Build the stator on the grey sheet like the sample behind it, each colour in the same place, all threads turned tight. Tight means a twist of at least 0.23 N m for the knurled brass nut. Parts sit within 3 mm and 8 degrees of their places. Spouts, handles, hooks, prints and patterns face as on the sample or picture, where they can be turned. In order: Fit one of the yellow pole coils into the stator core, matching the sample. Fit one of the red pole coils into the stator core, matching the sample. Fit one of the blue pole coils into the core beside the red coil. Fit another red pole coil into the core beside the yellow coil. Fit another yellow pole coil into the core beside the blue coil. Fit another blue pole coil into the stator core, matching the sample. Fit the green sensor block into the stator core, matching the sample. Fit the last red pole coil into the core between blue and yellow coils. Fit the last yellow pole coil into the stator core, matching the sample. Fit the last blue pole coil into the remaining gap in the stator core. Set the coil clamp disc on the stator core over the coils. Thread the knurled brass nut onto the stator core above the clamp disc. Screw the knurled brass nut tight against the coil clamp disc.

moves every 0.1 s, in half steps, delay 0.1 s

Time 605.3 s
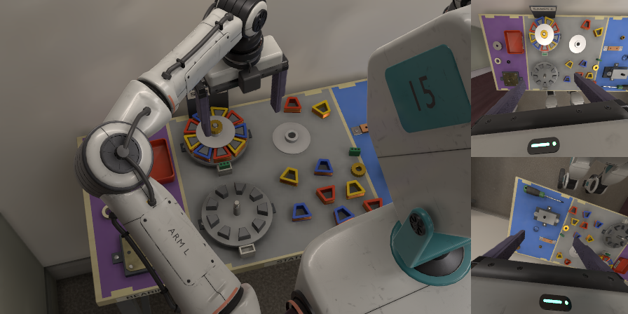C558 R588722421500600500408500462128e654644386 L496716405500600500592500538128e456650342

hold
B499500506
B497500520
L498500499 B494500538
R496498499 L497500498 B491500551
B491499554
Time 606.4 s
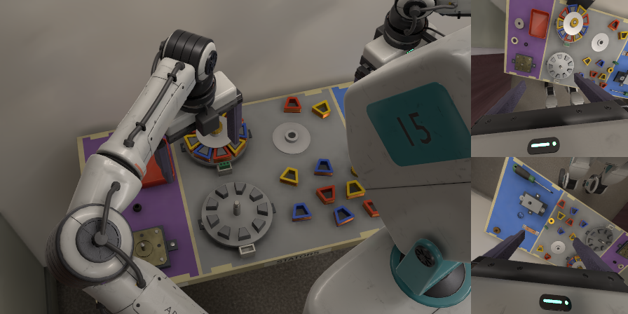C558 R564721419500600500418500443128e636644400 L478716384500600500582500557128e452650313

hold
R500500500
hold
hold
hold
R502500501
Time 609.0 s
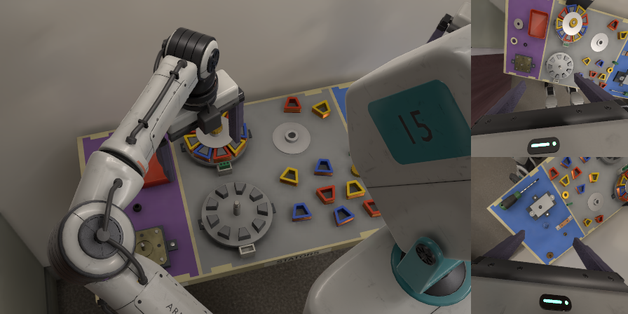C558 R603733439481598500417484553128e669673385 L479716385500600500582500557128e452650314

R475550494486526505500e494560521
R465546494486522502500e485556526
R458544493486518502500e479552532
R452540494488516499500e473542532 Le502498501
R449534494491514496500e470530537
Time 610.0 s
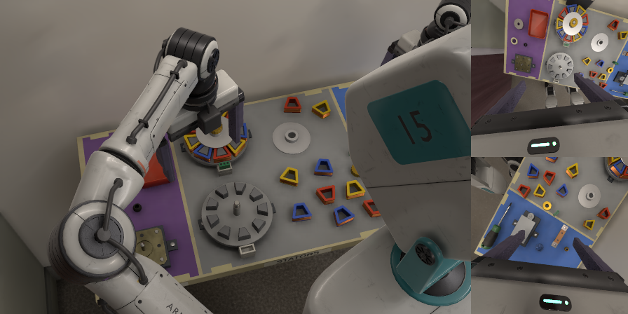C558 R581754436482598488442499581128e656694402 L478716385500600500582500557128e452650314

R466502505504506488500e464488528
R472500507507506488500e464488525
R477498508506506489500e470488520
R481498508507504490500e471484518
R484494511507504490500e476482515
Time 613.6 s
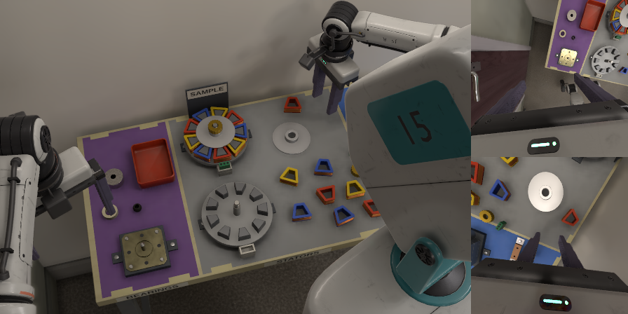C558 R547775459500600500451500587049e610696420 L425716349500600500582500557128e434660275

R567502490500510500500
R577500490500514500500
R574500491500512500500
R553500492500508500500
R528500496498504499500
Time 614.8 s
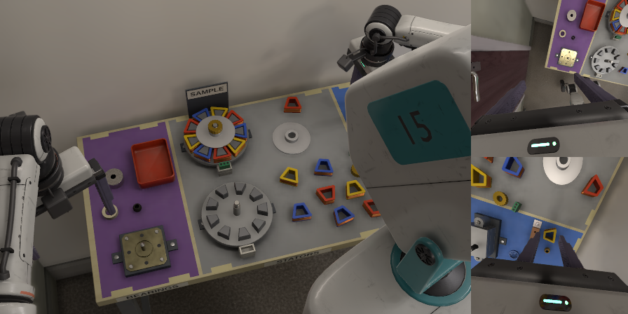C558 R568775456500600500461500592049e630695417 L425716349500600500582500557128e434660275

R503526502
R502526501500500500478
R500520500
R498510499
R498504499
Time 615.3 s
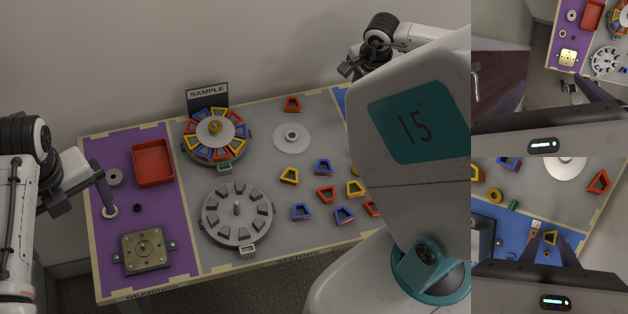C558 R568780456500600500460500592046e630697417 L425716349500600500582500557128e434660275

hold
R500504500500500500492
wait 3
R500492500
R498478499
R492458494
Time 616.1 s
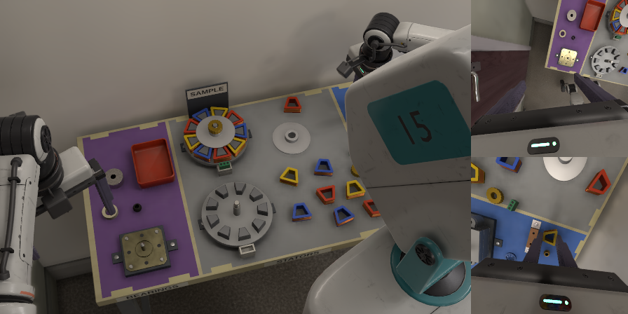C558 R568780456500600500460500592034e630697417 L425716349500600500582500557128e434660275

R482446487500504500500
R458456469500508500500
R433474450498514499500e464488511
R412488434498518499500e444492515
R399496424500520500500
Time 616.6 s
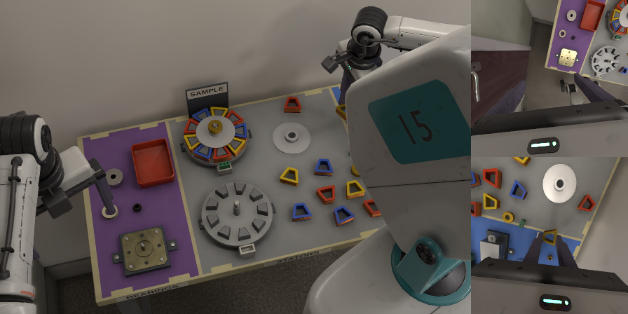C558 R557769448500600500468500595034e626693418 L425716349500600500582500557128e434660275

R396500422500522500500
R396498422499522502500
R394500421499522502500
R394500421500522500500 L500500500
R394500421500522500500
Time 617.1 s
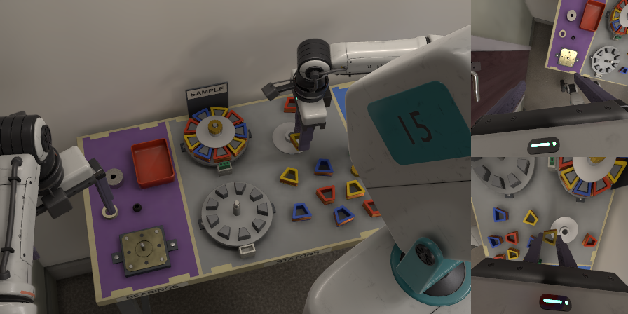C558 R527769426500600500488500599034e605694420 L425716349500600500582500557128e435660275

R396500422500522503500
R399500424500522503500
R406500429502520501500
R425500444500514500500
R449500462499510502500
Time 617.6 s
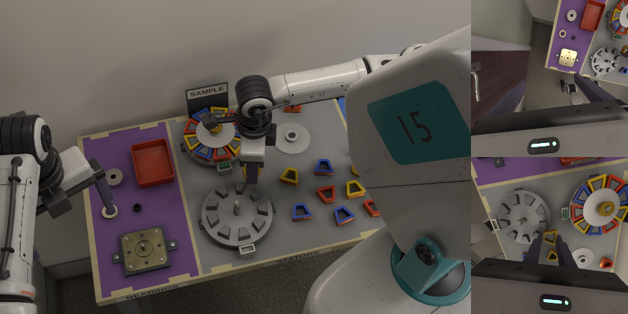C558 R502769407500600500507500600034e576696414 L425716349500600500582500557128e434660275

R473498482
R491498496
hold
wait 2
R503506500
R504512501
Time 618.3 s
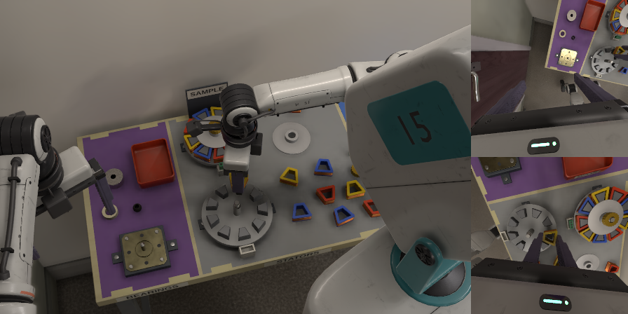C558 R495769402500600499511501599034e569696411 L425716349500600500582500557128e434660275

R503518500
R501520498
R501520498
R500520500500500500515
R500514500
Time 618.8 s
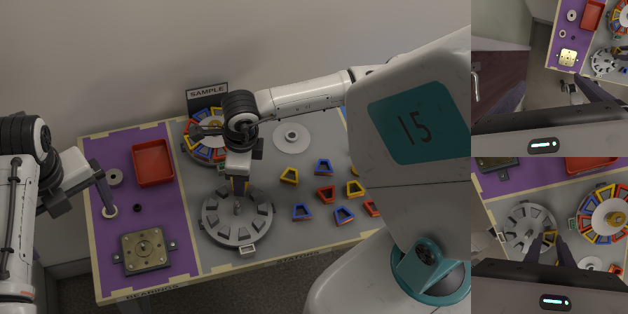C558 R495774402500600499511501599034e570699411 L425716349500600500582500557128e434660275

R500506500
hold
hold
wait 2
R500492503
R502484507
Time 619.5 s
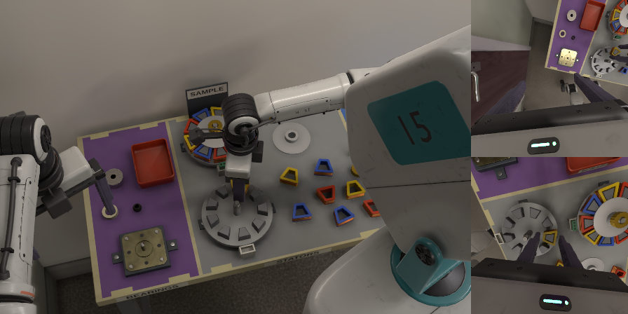C558 R495776402500600499511501599049e570699411 L425716349500600500582500557128e434660275

R510480520503500500500
R521478538506498499500
R535486566506498499500
R547494590507496500500
R553500602508496499500
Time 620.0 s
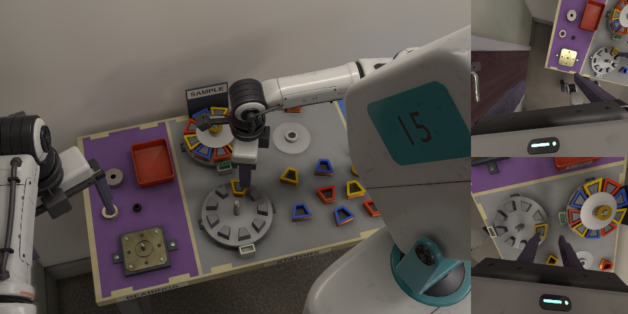C558 R500771411500600503510497599049e575696414 L425716349500600500582500557128e434660275

R556500605510496497500e547486518
R556500605511496498500e551486516
R556500605510496500500
R555500606510496500500
R552500604510496500500
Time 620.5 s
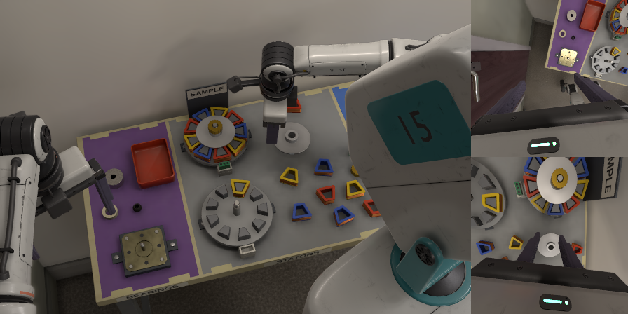C558 R516771440500599511506489599049e589694418 L425716349500600500582500557128e434660275

R548506593508496499500
R542512577508496499500
R527516550
R514516525
R504512508
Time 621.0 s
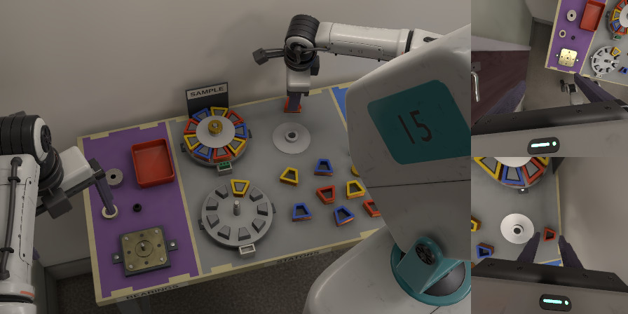C558 R527772461500598518503482598049e595695420 L425716349500600500582500557128e434660275

R500508503
hold
hold
hold
R498506499
R498512499
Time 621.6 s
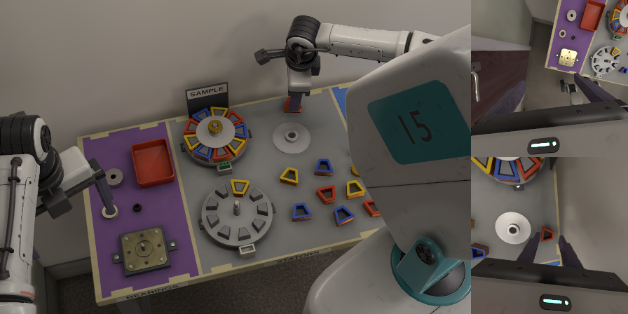C558 R528775464500598518503482598049e595696420 L425716349500600500582500557128e434660275

R500518500
R500520500
R500520500
R500518500
R500512500
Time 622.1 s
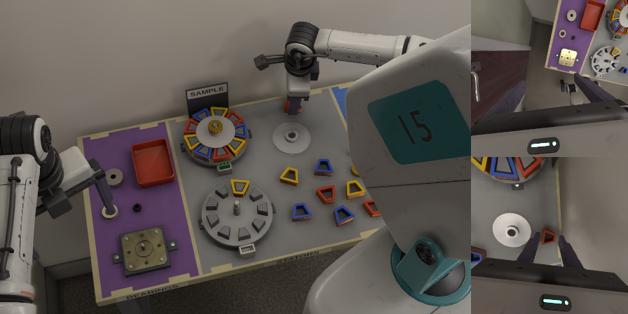C558 R528779463500598518503482598049e594698419 L425716349500600500582500557128e434660275

hold
hold
R500500500502500501478
hold
hold
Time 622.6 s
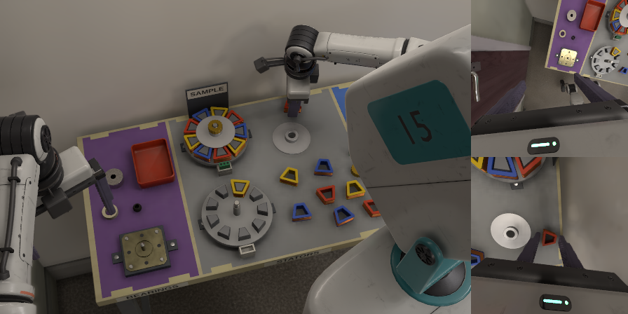C558 R528781464500598519503481598049e594699419 L425716349500600500582500557128e434660275

hold
hold
hold
R500484500
R499466494
R491440476500498500500
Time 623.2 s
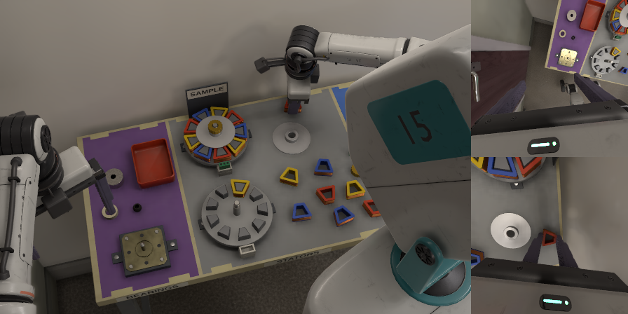C558 R528781463500598519503481598035e595698419 L425716349500600500582500557128e434660275

R483426450498496499500
R471430418498494499500
R462448391498492499500
R457470378500490500500
R455486374498488499500
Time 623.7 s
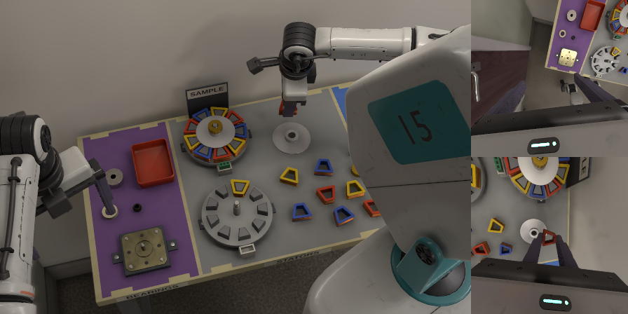C558 R522763446499598519498481598035e596690420 L425716349500600500582500557128e434660275

R453496372498488499500e453490492
R453500372498490499500
R454500371500490500500
R454500371500488500500
R453500372497488500500
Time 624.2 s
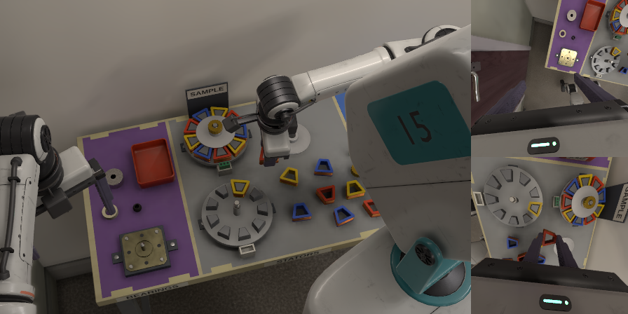C558 R509761411498598520488480597035e583688417 L425716349500600500582500557128e434660275

R455500376497490500500
R460502387499492502500
R466506405500492500500
R478516439500494500500
R490526470
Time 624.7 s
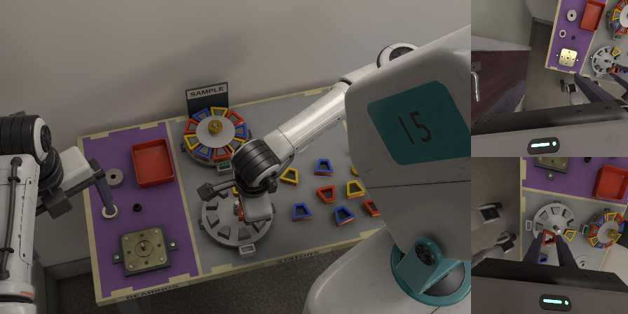C558 R498762381496598519480481596035e563689407 L425716349500600500582500557128e434660275

R497530490
R500530497
R500520500
R499510502
hold
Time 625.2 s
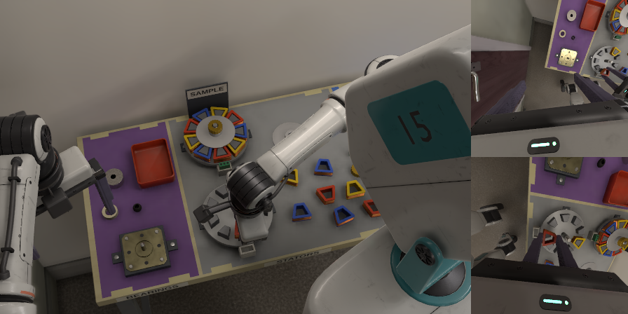C558 R496769375495598519478481596035e560693405 L425716349500600500582500557128e434660275

hold
hold
R501506498
R503512500
R502518501500498500500
R499520502
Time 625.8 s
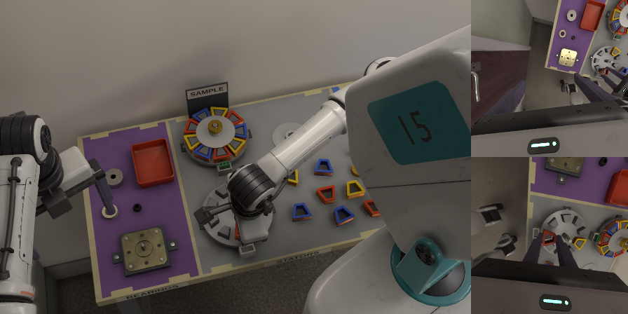C558 R496770375495598519478481596035e560694405 L425716349500600500582500557128e434660275

R499520502
R500518500500500500510
R500512500500500500509
R500506500
hold
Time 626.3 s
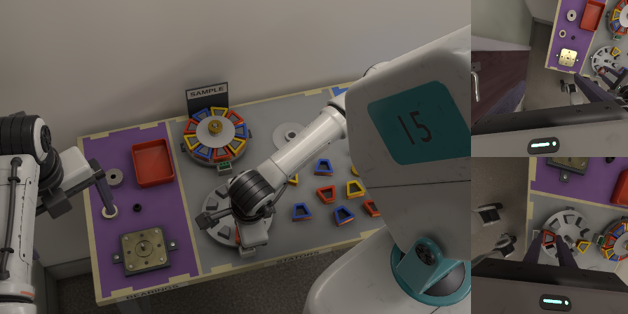C558 R496776375495598519477481595035e560697405 L425716349500600500582500557128e434660275

hold
hold
hold
hold
R502490501
R505480504498502499500
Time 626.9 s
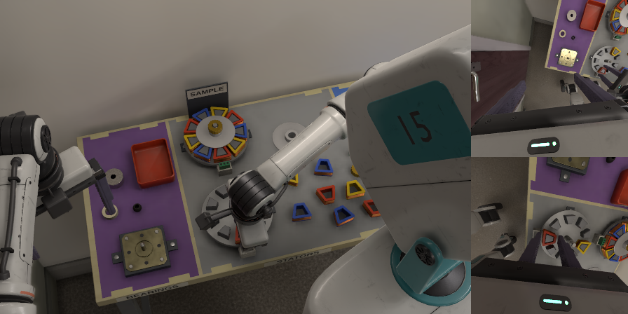C558 R496776375495598519477481595044e560697405 L425716349500600500582500557128e434660275

R524470511496502499500
R549468522491504498500
R581478538485508496500
R606492549481508496505
R606508549481508496500
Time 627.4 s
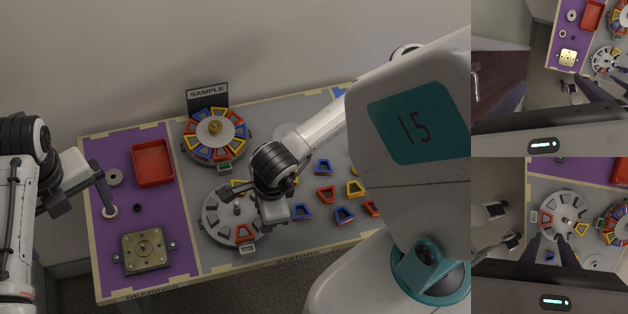C558 R507769380497599512480487597044e572694413 L425716349500600500582500557128e434660275

R593520542484508495500
R562524527490506497500
R530524513
R511516506
R502510501500500497500
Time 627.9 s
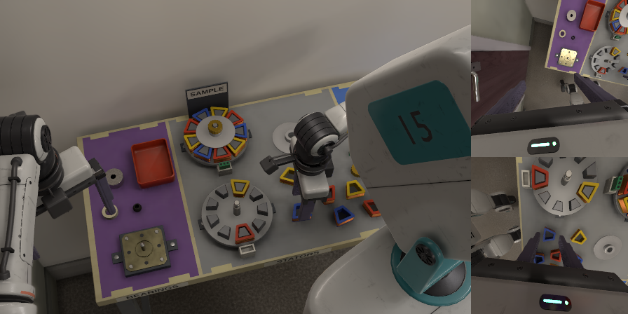C558 R528774390499600500486500599049e596697420 L425716349500600500582500557128e434660275

R500504500
hold
hold
R500510500
R502524501
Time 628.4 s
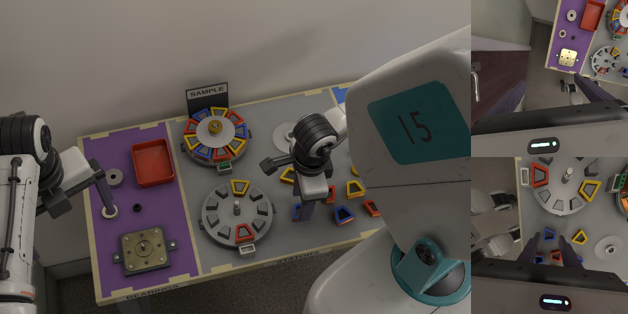C558 R528775390500600500486500599049e596697420 L425716349500600500582500557128e434660275

R502532501
R500534500500500500478
R498524499
R500510500
hold
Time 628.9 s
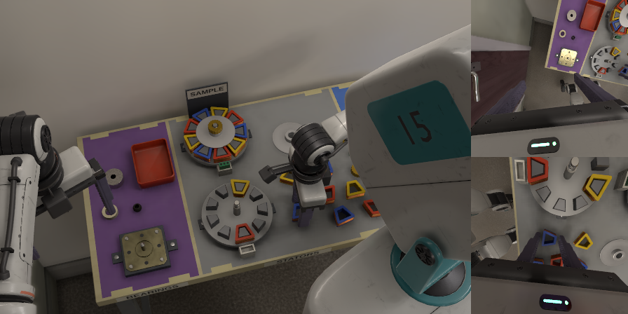C558 R528782390500600500486500599049e596701419 L425716349500600500582500557128e434660275

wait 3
R500498500500500500492
hold
hold
R500500500
R500498500
R498486499
R496466499500502500500
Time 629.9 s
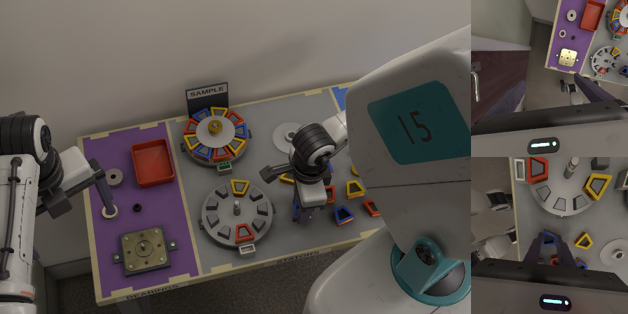C558 R528782390500600500486500599034e596701419 L425716349500600500582500557128e434660275

R482442494500508500500e482468501
R462426487500516500500e466462499
R436430479500528500500e437466490
R416448472500536500500
R404470468500540500500
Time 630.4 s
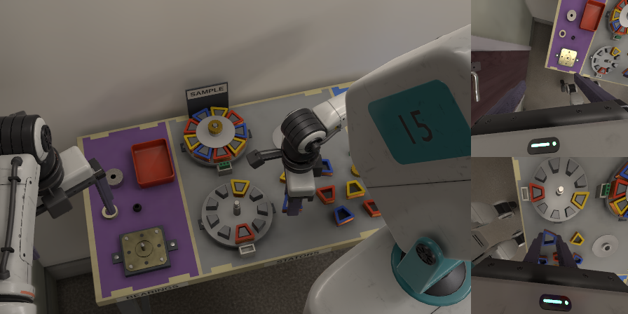C558 R522768388500600500495500600034e588694418 L425716349500600500582500557128e434660275

R402486467500540500500
R404498468502540501500
R409504472500538503500
R428516476500530503500
R451528486500520503500
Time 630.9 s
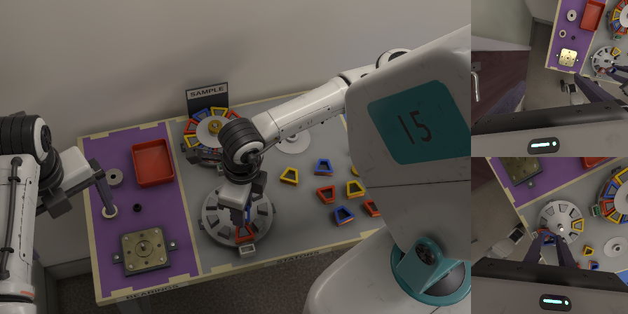C558 R494763378501600500536500593034e563693407 L425716349500600500582500557128e434660275

R475534494500510503500
R491530498
R499520502
R500510500500500500500
R500504500
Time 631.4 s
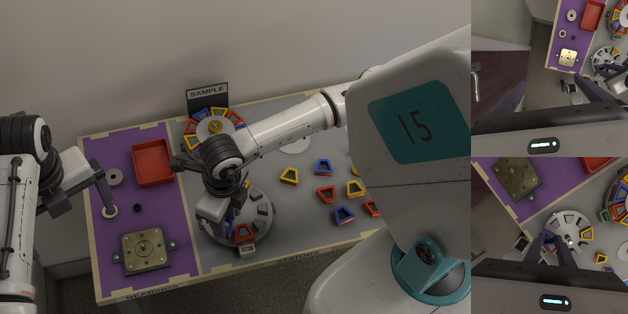C558 R487770376500600500545500589034e557697403 L425716349500600500582500557128e434660275

hold
hold
R502506501
R503512500
R501518498
R500520500
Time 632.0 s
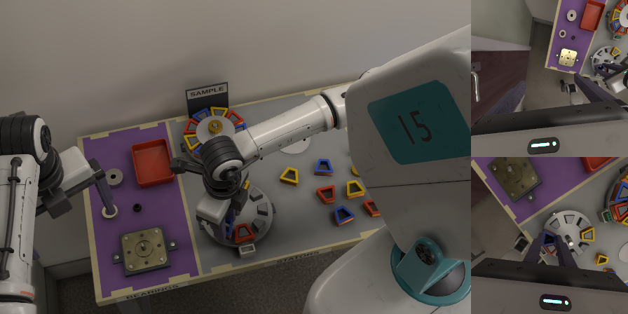C558 R487772376500600500545500589034e557698403 L425716349500600500582500557128e434660275

R500522500
R500520500500500500515
R500512500
hold
hold
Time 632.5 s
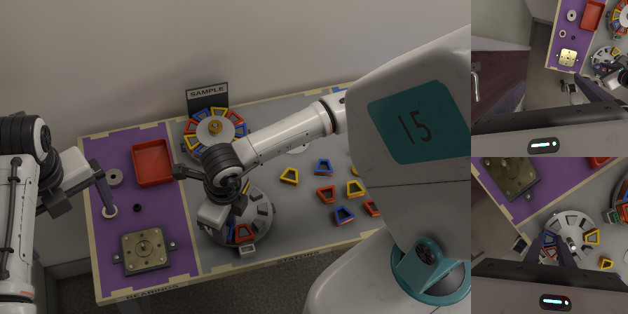C558 R487777376500600500545500589034e557700402 L425716349500600500582500557128e434660275

R500500500
hold
hold
hold
R500486500
R500470500
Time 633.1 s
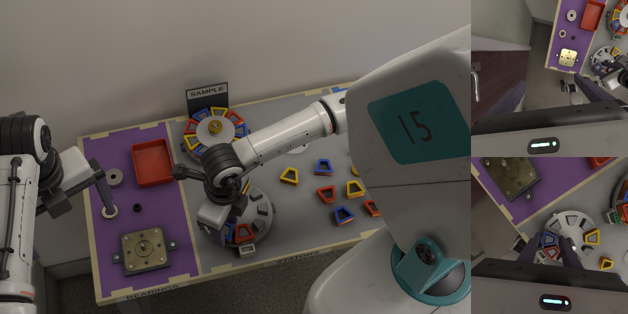C558 R487777376500600500545500589049e557700402 L425716349500600500582500557128e434660275

R502452501
R506440502500498500500
R523450510500492500500
R546466519500484500500
R576482535500474500500
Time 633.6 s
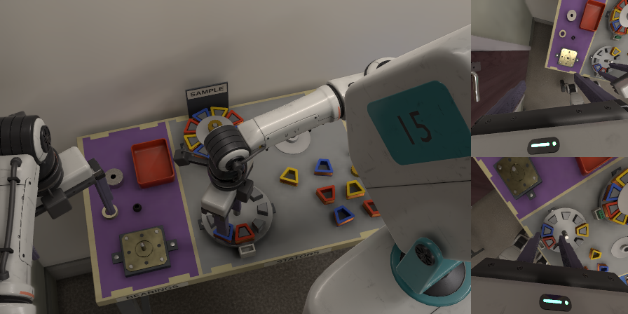C558 R489765377500600500542500591049e559694405 L425716349500600500582500557128e434660275

R601494546501464498500
R616500549501460498500
R620502550498458499500
R620508550498456499500
R617516550500458497497
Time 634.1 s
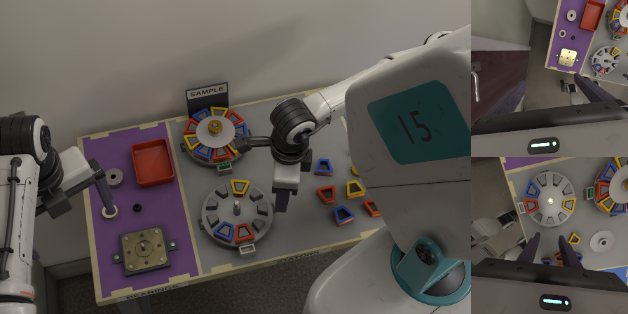C558 R520763390499600500506500600049e586692418 L425716349500600500582500557128e434660275

R606532545500462497500
R590546537500468497500
R558546526500480497500
R530538513501490498500
R511524506501496498500
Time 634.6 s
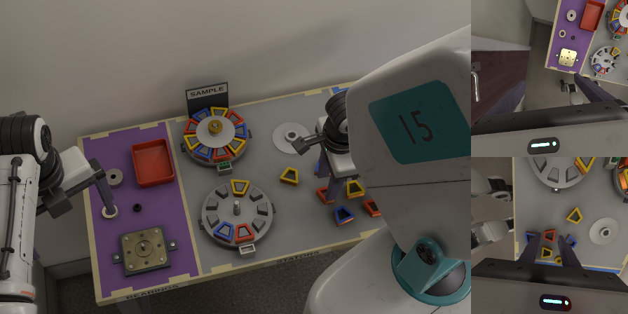C558 R543772400499600500478500598046e614695420 L426716349500600500582500557128e434660275

R502512501
hold
R500502500
hold
hold
R502510501
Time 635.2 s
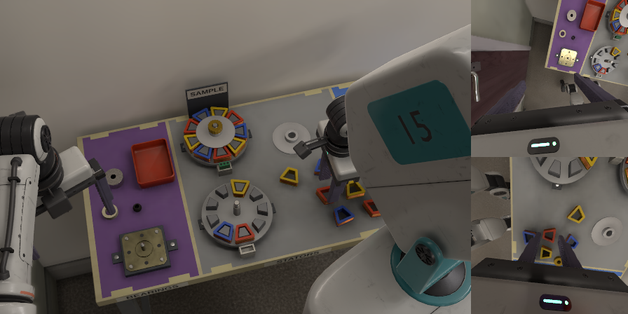C558 R544775400500600500477500597046e615697420 L425716349500600500582500557128e434660275

R502522501
R502532501
R500534500500500500481e500508500
R498524499
L500500500
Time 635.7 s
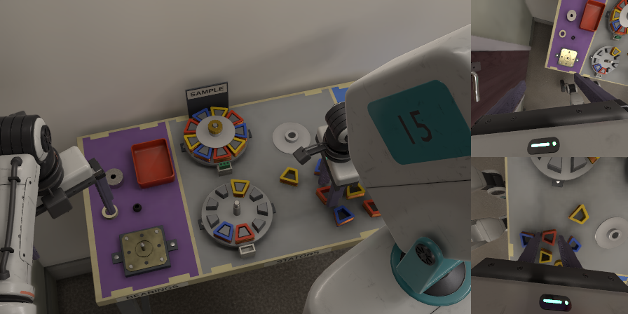C558 R544781400500600500477500597046e615699419 L425716349500600500582500557128e434660275

R500502500
hold
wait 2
R502500501500500500492
hold
hold
